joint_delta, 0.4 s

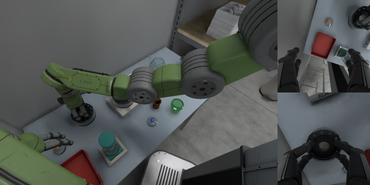R joints -13 33 16 45 141 117 15, 619 -73 68, 0 0 -100, -76 65 0, 50, tips 18 -31 146, 18 35 147, -18 36 147, -18 -35 147. L joints -5 -14 92 38 66 -155 154, 504 161 235, 0 0 -100, -13 -99 0, 126, tips 18 74 147, 18 -74 147, -18 -74 147, -18 74 147. Torso joints 785. Base. Camera 234 121 675, 21 -54 -81, -93 -38 1

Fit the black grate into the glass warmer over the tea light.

R500503493498507488507485t500510498i500481496m500484497r500519496 L500501500500500500500500 B500500500
